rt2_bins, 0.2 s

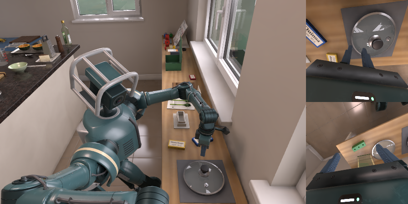R 339 -467 277, 0 0 -100, 0 100 0, 110. L 458 58 121, 0 1 -100, -14 -99 -1, 29. Base. Camera 402 -676 859, -20 82 -54, 98 22 -4

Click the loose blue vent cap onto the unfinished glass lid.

0 128 128 128 128 128 128 0 128 128 128 128 128 128 188 126 135 128
